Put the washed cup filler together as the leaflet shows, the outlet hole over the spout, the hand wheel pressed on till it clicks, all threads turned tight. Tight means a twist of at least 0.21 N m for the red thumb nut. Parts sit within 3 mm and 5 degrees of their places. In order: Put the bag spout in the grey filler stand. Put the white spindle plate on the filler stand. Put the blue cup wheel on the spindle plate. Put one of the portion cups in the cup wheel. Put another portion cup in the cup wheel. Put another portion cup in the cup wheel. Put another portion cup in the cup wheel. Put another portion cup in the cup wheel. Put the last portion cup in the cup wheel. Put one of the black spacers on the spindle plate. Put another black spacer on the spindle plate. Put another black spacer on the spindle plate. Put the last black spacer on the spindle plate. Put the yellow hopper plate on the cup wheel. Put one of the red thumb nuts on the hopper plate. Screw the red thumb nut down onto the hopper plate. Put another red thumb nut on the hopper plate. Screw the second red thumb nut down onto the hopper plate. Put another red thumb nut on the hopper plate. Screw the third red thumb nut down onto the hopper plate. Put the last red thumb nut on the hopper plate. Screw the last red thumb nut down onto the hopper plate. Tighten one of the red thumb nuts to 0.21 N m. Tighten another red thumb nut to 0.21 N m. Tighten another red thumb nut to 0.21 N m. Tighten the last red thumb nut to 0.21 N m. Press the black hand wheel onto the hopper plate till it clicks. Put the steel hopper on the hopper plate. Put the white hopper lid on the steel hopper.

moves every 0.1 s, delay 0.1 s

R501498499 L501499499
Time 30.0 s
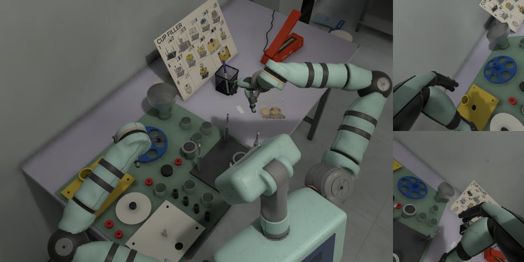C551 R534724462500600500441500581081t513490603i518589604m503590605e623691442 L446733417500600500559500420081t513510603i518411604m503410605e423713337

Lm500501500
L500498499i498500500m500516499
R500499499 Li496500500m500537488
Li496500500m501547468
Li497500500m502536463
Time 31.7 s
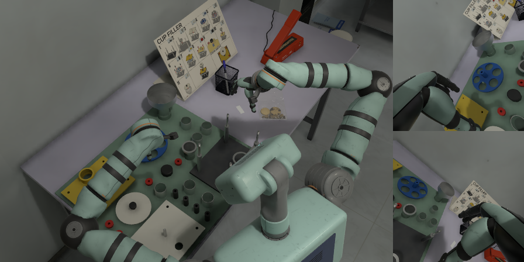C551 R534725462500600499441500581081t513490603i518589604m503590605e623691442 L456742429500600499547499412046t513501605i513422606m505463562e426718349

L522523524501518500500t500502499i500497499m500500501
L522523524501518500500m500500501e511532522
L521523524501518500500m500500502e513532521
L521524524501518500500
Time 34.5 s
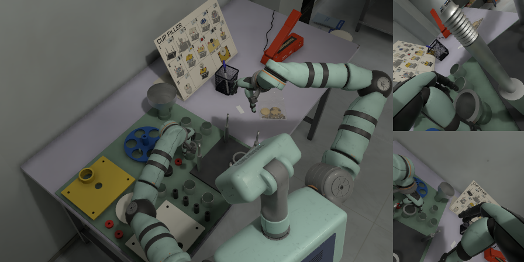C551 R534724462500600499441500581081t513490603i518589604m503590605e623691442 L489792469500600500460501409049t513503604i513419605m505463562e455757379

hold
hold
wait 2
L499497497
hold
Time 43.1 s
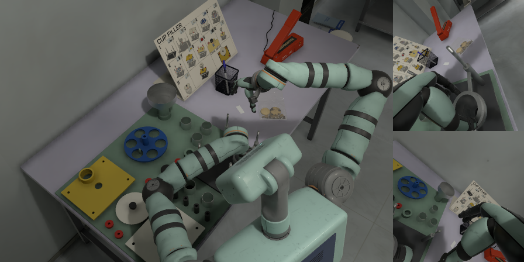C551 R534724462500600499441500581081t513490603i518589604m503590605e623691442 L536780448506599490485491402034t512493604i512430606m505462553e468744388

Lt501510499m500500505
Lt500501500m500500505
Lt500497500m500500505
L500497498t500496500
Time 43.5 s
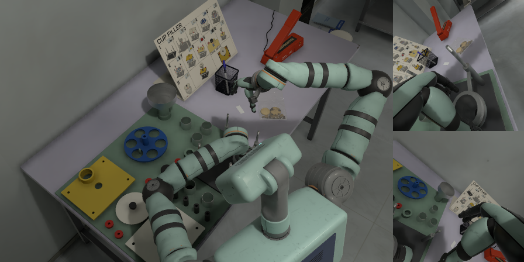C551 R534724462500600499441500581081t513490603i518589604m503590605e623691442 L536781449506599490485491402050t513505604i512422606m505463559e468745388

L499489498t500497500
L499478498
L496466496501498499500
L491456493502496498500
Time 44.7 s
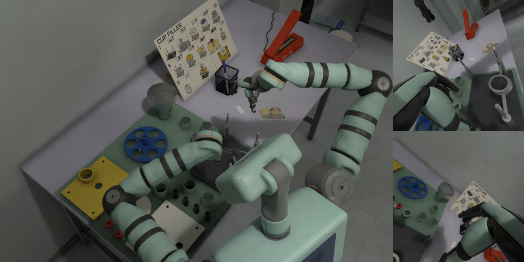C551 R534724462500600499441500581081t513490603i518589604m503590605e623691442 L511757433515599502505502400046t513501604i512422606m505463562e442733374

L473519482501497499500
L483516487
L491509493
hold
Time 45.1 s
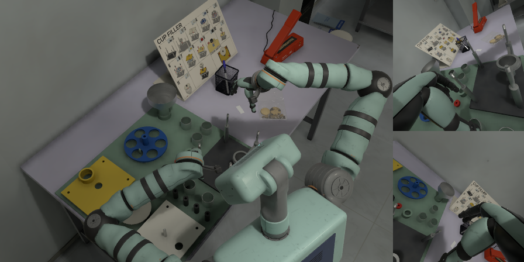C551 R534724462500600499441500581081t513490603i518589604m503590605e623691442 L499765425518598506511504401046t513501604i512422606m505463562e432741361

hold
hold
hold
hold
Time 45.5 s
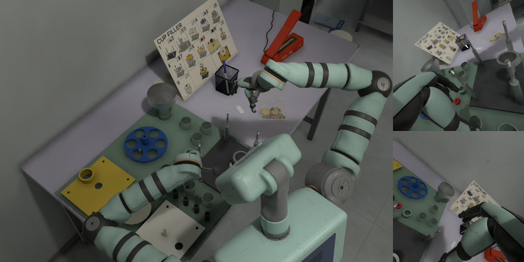C551 R534724462500600499441500581081t513490603i518589604m503590605e623691442 L498766425517598505511503401046t513501604i512422606m505463562e431741360

B499494503
B497484510
B494472517
B492460524
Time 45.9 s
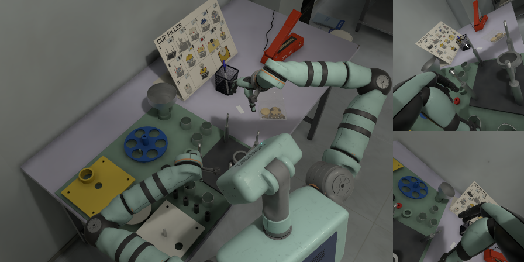C551 R535724463500600500439500579081t513490603i518589604m503590605e624691444 L499766425518598506513503401046t513501604i512422606m505463562e434741360

B490451529
B489444533
B489440536
B489439537
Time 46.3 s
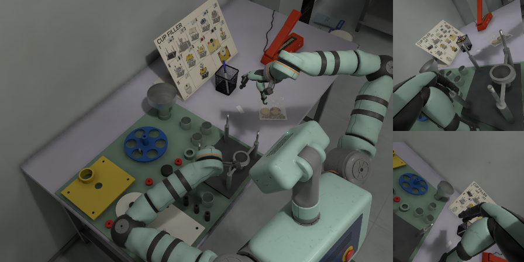C551 R545724471500600500432500573081t513490603i518589604m503590605e633691459 L513766430517598507522503402046t513501604i512422606m505463562e451741359

B489440536
B489444534
B490451529
B492459524
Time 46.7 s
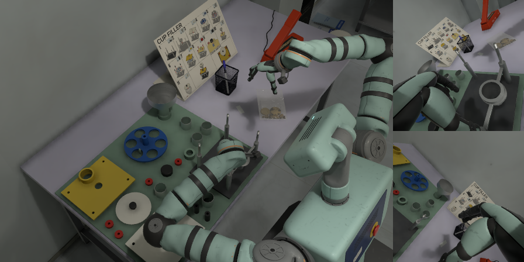C551 R553725481500600499425500566081t513490603i518589604m503590605e642691478 L526766437516598508532503405046t513501604i512422606m505463562e472741359

B494470518
B497483510
hold
hold
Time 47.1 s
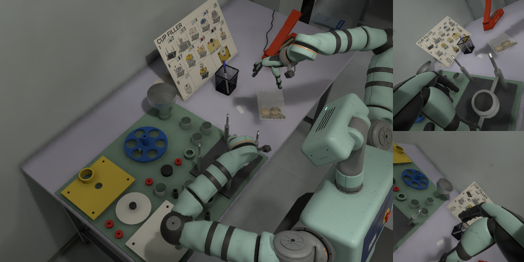C551 R556725486500600499422500562081t513490603i518589604m503590605e646691489 L531766441515598509536503407046t513501604i512422606m505463562e483741360

hold
hold
hold
L502499500
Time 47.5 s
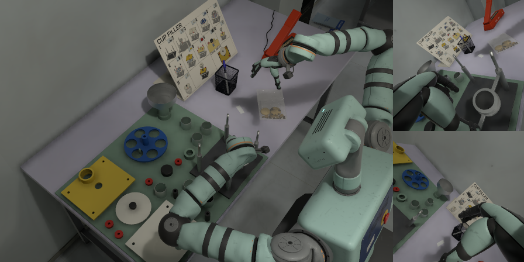C551 R556724485500600499422500562081t513490603i518589604m503590605e646691489 L530766440516598509536503407046t513501604i512422606m505463562e483741360

hold
hold
hold
hold
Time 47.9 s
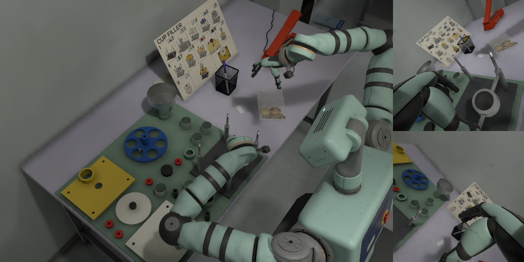C551 R556724485500600499422500562081t513490603i518589604m503590605e646691489 L530766440515598509536503407046t513501604i512422606m505463562e483741360

L499491497t500496500i500503500
L495483493t500495501
L487480484501499500500t500498500i500501500
L479482475502497499500t500497500i500502500
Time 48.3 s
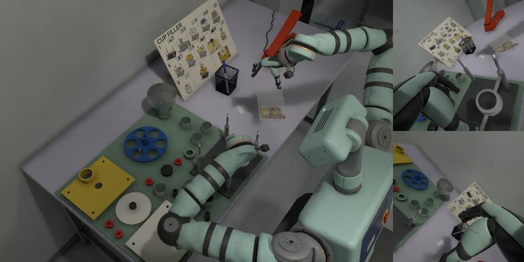C551 R556724485500600499422500562081t513490603i518589604m503590605e646691489 L528762438515598510536503407041t513497605i512424606m505463562e482739359

L471488467503494498500t500491500i500509500m500500498
L466494461504491498500t500499500i500502500m500501500
L465499459505490498500t500502500i500498500m500500501e499507438
L465503460505490498500m500500501e505509436
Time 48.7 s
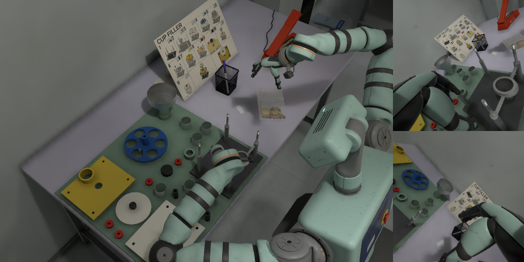C551 R556724485500600499422500562081t513490603i518589604m503590605e646691489 L515758424517597517546508412034t513493605i512429606m505464562e478736339

L465507460504490497500
L466510460504490497500
L466512461505490498500
L466514461505490498500
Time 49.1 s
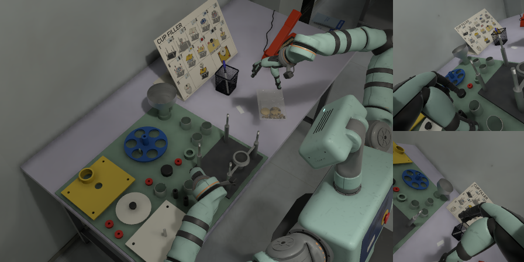C551 R556724485500600499422500562081t513490603i518589604m503590605e646691489 L500762407518595527559512420040t513496605i512425606m505463562e483737310

L467516462505490498500
L468519463505490498500
L469522464505490498500
L470525466504490498500
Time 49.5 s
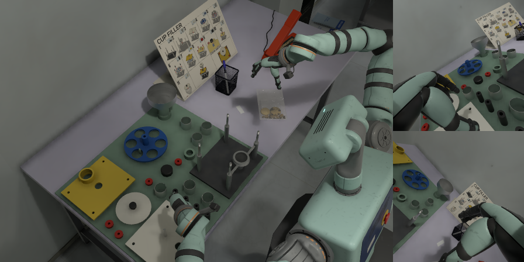C551 R556724485500600499422500562081t513490603i518589604m503590605e646691489 L484770391516591537571516431040t513496605i512425606m505463562e496727286

L477528471503493498500
L483528477502496498500
L490523485
L496517492500499500500
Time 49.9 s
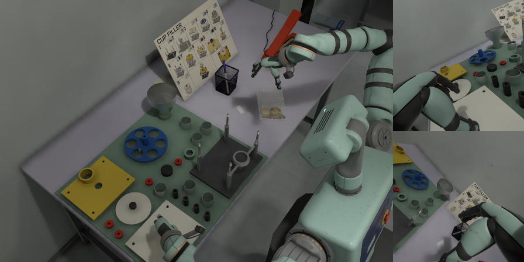C551 R556724485500600499422500562081t513490603i518589604m503590605e646691489 L474782381515589542577516438040t513496605i512425606m505463562e503715283

L500508496
hold
hold
hold
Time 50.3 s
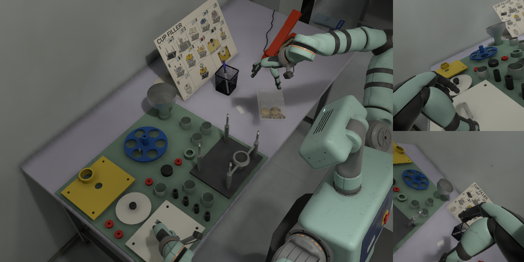C551 R555724485500600499422500562081t513490603i518589604m503590605e646691489 L473786379515589542577516439040t513496605i512425606m505463562e502720281

hold
hold
L503498499
hold
hold
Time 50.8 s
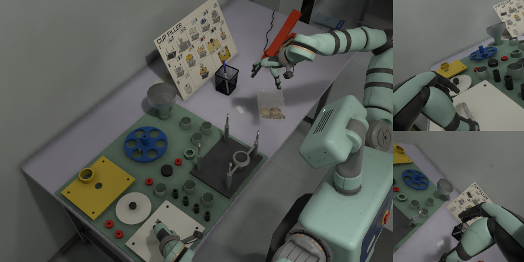C551 R555724485500600499422500562081t513490603i518589604m503590605e646691489 L474785380515589542577516439040t513496605i512425606m505463562e502720281

hold
L502508499
L502517498
L501520498
L501521499
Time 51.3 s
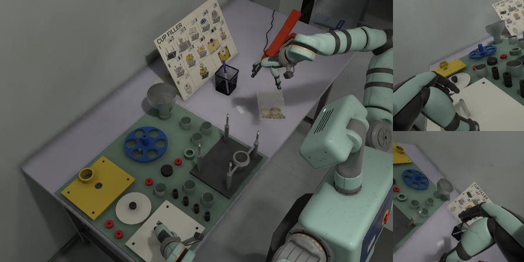C551 R556724485500600499422500562081t513490603i518589604m503590605e646691489 L474789380515589542577516439040t513496605i512425606m505463562e502726280

L502519499
L502517499
L501515499
L501512500
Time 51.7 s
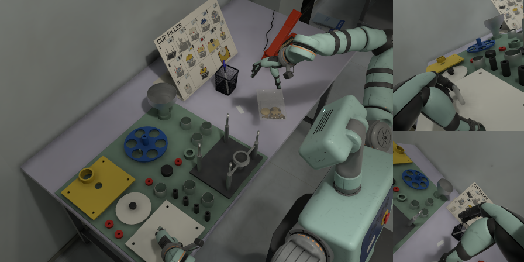C551 R555724485500600499422500562081t513490603i518589604m503590605e646691489 L474799379515589542577516439040t513496605i512425606m505463562e502737279

L501506500
hold
hold
hold
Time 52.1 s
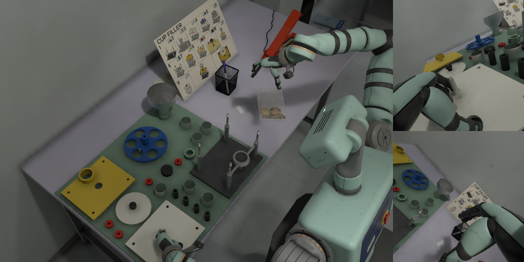C551 R556724485500600499422500562081t513490603i518589604m503590605e646691489 L474802379515589542577516439040t513496605i512425606m505463562e502741279

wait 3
L501498500
hold
hold
Lt500498500i500501500
Lt500496500i500503500
hold
Lt500497500i500503500
Lt500497500i500504500
Lt500497500
Lt500497500i500498500
Lt500497500
Lt500496500
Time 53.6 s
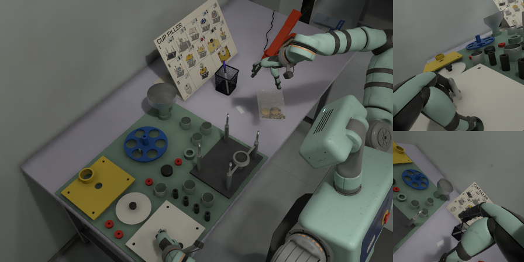C551 R556724485500600499422500562081t513490603i518589604m503590605e646691489 L474802380515589542577516439032t513490605i512427606m505463562e502741279

Lt500501500i500499500
Lt501494499i501508500m500500499
Lt501487498i501515499m500500497
Lt501481497i501519498
Li501517498m500500497
L501497500t501480496i502520497m500500497
L501490500
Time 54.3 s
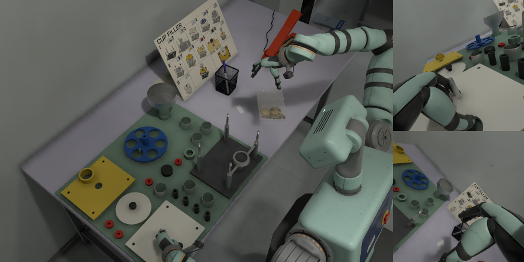C551 R555724485500600499422500562081t513490603i518589604m503590605e646691489 L474802380515589542577516439028t513487604i512430606m505463559e502741279

L501481500m500500497
L504469503
L508459508
L512454514m500500498
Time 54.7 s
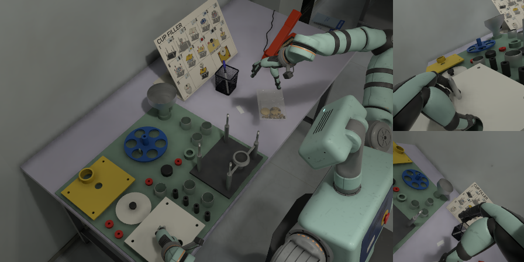C551 R555724485500600499422500562081t513490603i518589604m503590605e646691489 L475793381515589542577516439028t513487604i513430606m505463556e501730280

L517454520
L521457525
L523461529m500499498
L525465532
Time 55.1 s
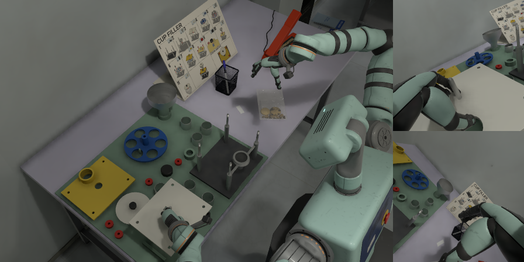C551 R556724485500600499422500562081t513490603i518589604m503590605e646691489 L481776389515590542577516439027t513487604i513430606m505463554e499726283

L526468534
L528470536
L529473538
L530476539
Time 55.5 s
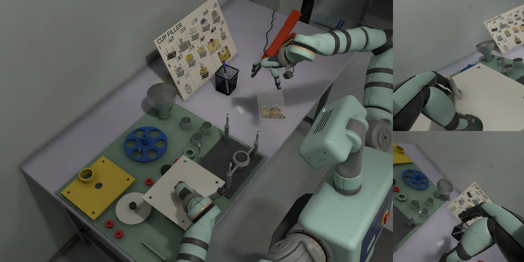C551 R555724485500600500422500562081t513490603i518589604m503590605e646691489 L492763404515590542577516439028t513487604i513430606m505462553e488737298

L530478539
L531480539
L532483539
L532486540
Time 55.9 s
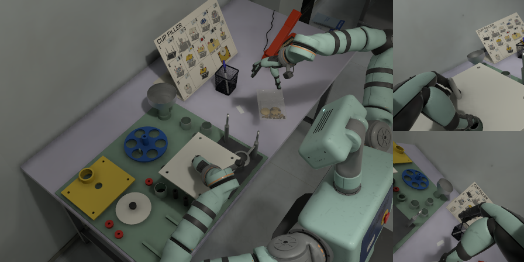C551 R555724485500600499422500562081t513490603i518589604m503590605e646691489 L505755421515590542577516439028t513487604i513430606m505462553e479739327

L532489541
L532494541
L531499539
L527506534
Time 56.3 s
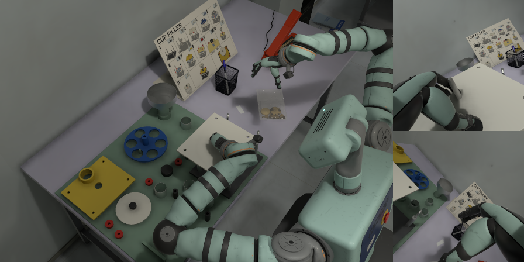C551 R556724485500600499422500562081t513490603i518589604m503590605e646691489 L519751440515590541577516439028t513487604i513430606m505462553e481735355

L521512527502500500500
L513514516
L505513506
L501507500
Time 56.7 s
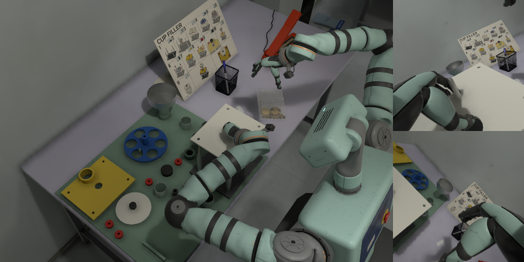C551 R556725485500600499422500562081t513490603i518589604m503590605e646691489 L529756452514590542577517439028t513487604i513430606m505462553e487737370

hold
hold
hold
L500498498500500500500
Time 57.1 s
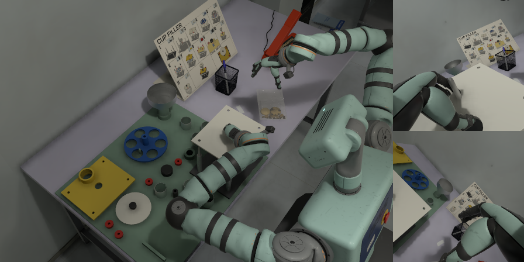C551 R556724485500600499422500562081t513490603i518589604m503590605e646691489 L529758453515589543577517439028t513487604i513430606m505462553e487739371

Lt503481496
L500498498499500500500
L500499497498500499500
L500501498498500499500
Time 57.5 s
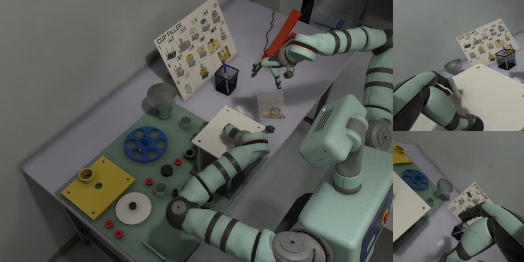C551 R556724485500600499422500562081t513490603i518589604m503590605e646691489 L529759452515590541577515438028t514487604i513430606m505462553e487739371

L500502498
L501503498
L501503498
L500503498
